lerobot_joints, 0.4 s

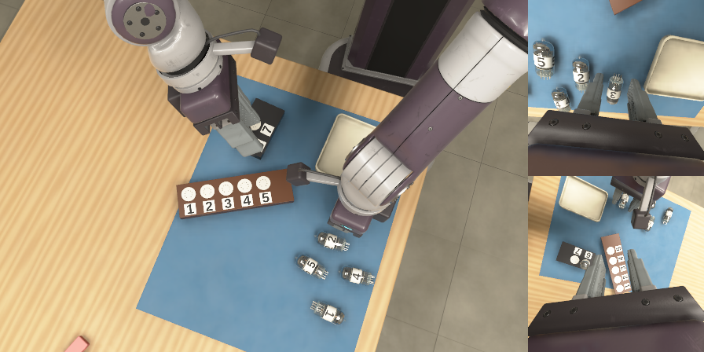R joints 24 31 30 84 40 47 12, 476 -261 178, 13 46 -88, 90 31 30, 36. L joints -33 80 0 56 0 45 112, 510 -99 27, -1 1 -100, -98 19 1, 39. Torso joints 826. Camera 690 -184 756, -27 -7 -96, -24 97 -1
{"right_j1.pos": 24.3, "right_j2.pos": 31.1, "right_j3.pos": 30.2, "right_j4.pos": 83.8, "right_j5.pos": 40.4, "right_j6.pos": 46.9, "right_j7.pos": 12.0, "right_grip.pos": 38, "left_j1.pos": -32.6, "left_j2.pos": 79.6, "left_j3.pos": -0.1, "left_j4.pos": 56.0, "left_j5.pos": -0.1, "left_j6.pos": 44.8, "left_j7.pos": 111.5, "left_grip.pos": 41, "t1.pos": 825.6}

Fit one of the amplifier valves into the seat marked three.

{"right_j1.pos": 24.3, "right_j2.pos": 31.1, "right_j3.pos": 30.2, "right_j4.pos": 83.8, "right_j5.pos": 40.4, "right_j6.pos": 46.9, "right_j7.pos": 11.9, "right_grip.pos": 38, "left_j1.pos": -32.7, "left_j2.pos": 81.5, "left_j3.pos": 0.0, "left_j4.pos": 54.4, "left_j5.pos": -0.1, "left_j6.pos": 44.1, "left_j7.pos": 111.6, "left_grip.pos": 41, "t1.pos": 825.6}
